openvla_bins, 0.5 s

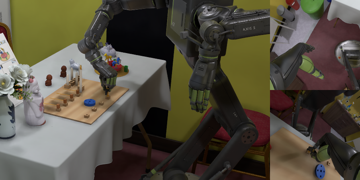R -121 -6 2049, -5 91 41, 93 20 -32, 3, tips 15 30 124, 17 52 125, 6 44 70, -10 40 63, -21 39 56. L 228 13 1491, 33 60 73, 58 -74 35, 96, tips 15 12 123, 21 -106 124, 4 -106 125, -13 -107 122, -28 -104 102. Base. Camera 1635, 6 -91 -41

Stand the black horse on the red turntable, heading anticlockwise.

128 123 126 128 128 128 0 128 129 128 129 127 128 128 128 124 128 129 125 128 129 125 128 128 128 128 128 128 255 128 128 128 128 128 128 128 128 128 128 128 128 128 128 128 128 128 128
